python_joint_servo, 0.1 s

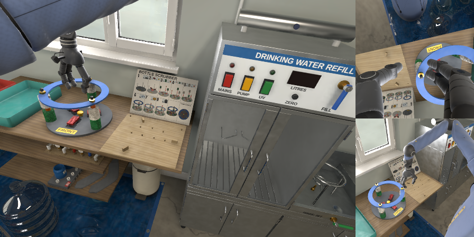R joints 116 40 -118 120 -72 12 106, 653 -196 332, -1 -1 -100, 47 88 -1, 60, tips 0 -42 177, 15 40 178, -15 40 178. Torso joints 827. Base. Camera -155 -596 760, 82 -8 -57, -1 -99 11
arm.servo_j([2.023, 0.691, -2.053, 2.101, -1.249, 0.209, 1.843])
arm.gripper.move(0.060)
arm.move_thumb(0.000, -0.042, 0.177)
arm.move_index(0.015, 0.040, 0.178)
arm.move_middle(-0.015, 0.040, 0.178)
torso.move(0.827)
base.move(0.000, 0.000, 0.000)

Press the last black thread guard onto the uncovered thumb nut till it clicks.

arm.servo_j([2.024, 0.691, -2.052, 2.100, -1.250, 0.211, 1.843])
arm.move_index(0.015, 0.041, 0.178)
arm.move_middle(-0.015, 0.041, 0.178)
